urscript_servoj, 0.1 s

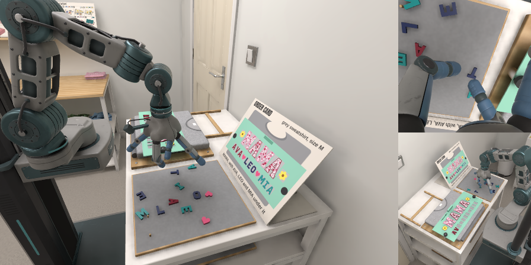R joints 100 -89 10 114 -1 55 -69, 362 -226 103, 0 1 -100, 52 85 0, 23, tips 0 -21 157, 124 0 138, 0 21 157, -124 0 138. Torso joints 575. Base. Camera 307 -775 507, 26 83 -49, 96 -28 2
servoj([1.7470, -1.5513, 0.1814, 1.9980, -0.0113, 0.9662, -1.2067])
rq_move(218)
set_thumb([0.000, -0.021, 0.157])
set_index([0.124, 0.000, 0.138])
set_middle([0.000, 0.021, 0.157])
set_ring([-0.124, 0.000, 0.138])
set_torso([0.575])
set_base([0.000, 0.000, 0.0000])

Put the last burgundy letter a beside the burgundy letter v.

servoj([1.7764, -1.4127, 0.3039, 1.9009, -0.0004, 0.9345, -0.9998])
set_thumb([0.000, -0.021, 0.158])
set_middle([0.000, 0.021, 0.158])
set_torso([0.576])
